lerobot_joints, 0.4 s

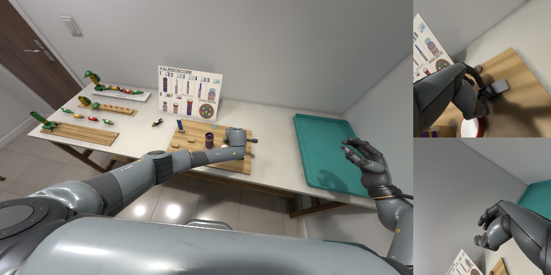R joints -32 13 42 126 112 -45 27, 408 -437 324, 65 74 15, 76 -65 -5, 24, tips 17 27 123, 25 67 124, 6 67 124, -13 40 67. L joints 46 2 -72 57 5 -65 87, 597 -101 32, 3 0 -100, -99 -12 -3, 11, tips 17 -26 108, 25 -63 110, 6 -44 66, -13 -42 58. Torso joints 741. Base. Head 5 54. Camera 123 6 707, 58 5 -81, 9 -100 0
{"right_j1.pos": -31.7, "right_j2.pos": 12.5, "right_j3.pos": 42.0, "right_j4.pos": 125.9, "right_j5.pos": 111.7, "right_j6.pos": -45.4, "right_j7.pos": 27.5, "right_grip.pos": 25, "right_thumb_x.pos": 16.8, "right_thumb_y.pos": 26.6, "right_thumb_z.pos": 123.4, "right_index_x.pos": 25.4, "right_index_y.pos": 67.1, "right_index_z.pos": 124.4, "right_middle_x.pos": 5.6, "right_middle_y.pos": 67.3, "right_middle_z.pos": 124.4, "right_ring_x.pos": -13.1, "right_ring_y.pos": 40.1, "right_ring_z.pos": 67.1, "left_j1.pos": 46.0, "left_j2.pos": 1.8, "left_j3.pos": -72.1, "left_j4.pos": 57.4, "left_j5.pos": 5.4, "left_j6.pos": -65.3, "left_j7.pos": 87.1, "left_grip.pos": 11, "left_thumb_x.pos": 16.9, "left_thumb_y.pos": -26.4, "left_thumb_z.pos": 108.4, "left_index_x.pos": 25.4, "left_index_y.pos": -63.1, "left_index_z.pos": 109.5, "left_middle_x.pos": 5.6, "left_middle_y.pos": -44.0, "left_middle_z.pos": 65.9, "left_ring_x.pos": -13.4, "left_ring_y.pos": -41.7, "left_ring_z.pos": 58.3, "t1.pos": 741.4, "forward.pos": 0.0, "left.pos": 0.0, "turn_left.pos": 0.0, "pan.pos": 5.2, "tilt.pos": 54.0}

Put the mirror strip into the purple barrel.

{"right_j1.pos": -24.9, "right_j2.pos": 12.1, "right_j3.pos": 37.3, "right_j4.pos": 116.5, "right_j5.pos": 124.0, "right_j6.pos": -51.5, "right_j7.pos": 1.2, "right_grip.pos": 25, "right_thumb_x.pos": 17.1, "right_thumb_y.pos": 26.1, "right_thumb_z.pos": 123.8, "right_index_x.pos": 25.2, "right_index_y.pos": 67.4, "right_index_z.pos": 124.5, "right_middle_x.pos": 5.6, "right_middle_y.pos": 66.7, "right_middle_z.pos": 124.5, "right_ring_x.pos": -13.0, "right_ring_y.pos": 40.1, "right_ring_z.pos": 66.6, "left_j1.pos": 46.5, "left_j2.pos": 6.5, "left_j3.pos": -68.6, "left_j4.pos": 68.1, "left_j5.pos": 9.7, "left_j6.pos": -68.6, "left_j7.pos": 80.1, "left_grip.pos": 0, "left_thumb_x.pos": 17.7, "left_thumb_y.pos": -29.3, "left_thumb_z.pos": 106.9, "left_index_x.pos": 24.9, "left_index_y.pos": -58.9, "left_index_z.pos": 107.5, "left_middle_x.pos": 5.6, "left_middle_y.pos": -44.7, "left_middle_z.pos": 65.2, "left_ring_x.pos": -13.4, "left_ring_y.pos": -42.4, "left_ring_z.pos": 57.6, "t1.pos": 740.8, "forward.pos": 0.0, "left.pos": 0.0, "turn_left.pos": 0.0, "pan.pos": 5.2, "tilt.pos": 54.0}
